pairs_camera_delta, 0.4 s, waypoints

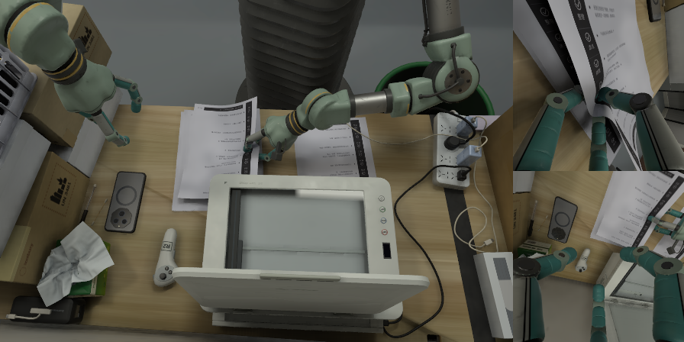R -261 -93 689, 17 41 90, 97 9 -22, 64, tips 0 -40 146, 35 20 146, -34 20 146. L -16 -60 980, -71 35 61, -68 -14 -72, 4, tips 0 9 146, 9 -5 146, -9 -5 146. Base. Camera 1667, -4 -37 -93

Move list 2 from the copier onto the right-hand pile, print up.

R: position x=+0 y=+0 z=+0 grip=-1 thumb thumb_x=+0 thumb_y=-1 thumb_z=-1 index index_x=+0 index_y=+0 index_z=+0 middle middle_x=+0 middle_y=+0 middle_z=+0 | L: position x=+5 y=-3 z=+1 rotation rx=+0.0 ry=+0.1 rz=+0.2 grip=+4 thumb thumb_x=+0 thumb_y=+4 thumb_z=+0 index index_x=+2 index_y=-1 index_z=+0 middle middle_x=-2 middle_y=-2 middle_z=+0 | base forward=+0 left=+0 turn_left=+0.0
